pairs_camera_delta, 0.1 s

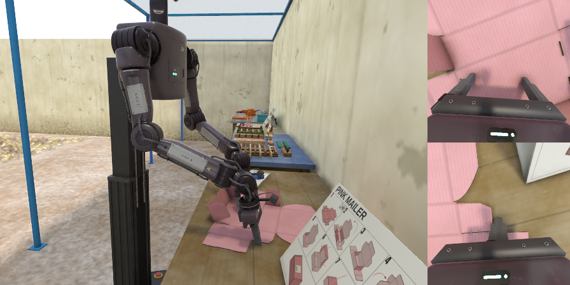R 152 337 921, 22 97 11, -31 17 -94, 0. L 157 285 1181, 18 98 0, -69 12 -71, 105. Base. Camera 520, 2 -98 -19

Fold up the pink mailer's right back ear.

R: position x=+2 y=+3 z=+4 rotation rx=+0.0 ry=+0.0 rz=+0.1 | L: position x=-4 y=+13 z=+8 rotation rx=+0.8 ry=-0.4 rz=+0.5 grip=+1 | base forward=+0 left=+0 turn_left=+0.0
